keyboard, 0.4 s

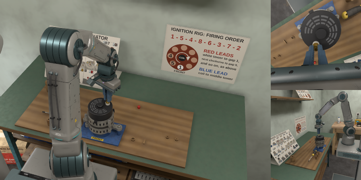R -83 865 905, 0 100 0, -79 0 61, 9. Base. Camera 1087, 3 67 74, 100 -4 0

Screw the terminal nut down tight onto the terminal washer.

> d1 f6 x9
